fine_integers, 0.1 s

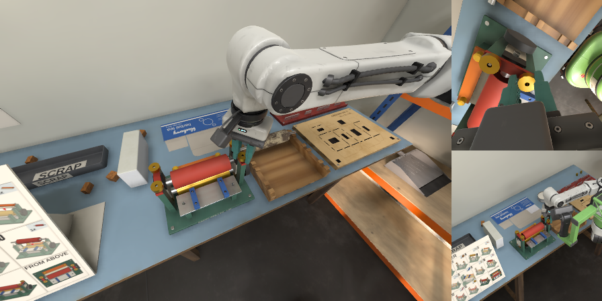R 715 18 163, 0 0 -100, -78 -62 0, 24. Base. Head -25 50. Camera 512 162 472, 58 -27 -76, -43 -91 0
71491,1761,16302,28258,-13688,-16,2400,0,0,0,-4391,8703

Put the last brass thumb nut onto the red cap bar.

71495,1753,16185,25165,-18778,59,3902,0,-18,-4,-4388,8700
